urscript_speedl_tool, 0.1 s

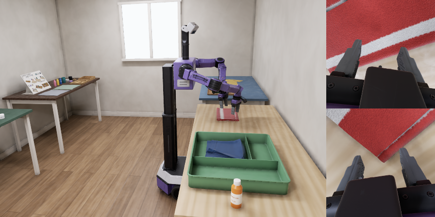R 609 752 2236, -5 99 10, 69 -4 72, 66. L 537 729 2359, 11 99 -4, -69 4 -72, 66. Base. Camera 831, -1 30 95, 100 4 0

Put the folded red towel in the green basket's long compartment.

speedl(in_tool([0.005, -0.001, -0.001, -0.05, 0.13, -0.66]), a=5) # right
rq_move(77) # right
speedl(in_tool([0.007, 0.128, 0.010, 0.17, 0.00, -0.61]), a=5) # left
rq_move(77) # left
set_base([0.000, 0.000, 0.00])
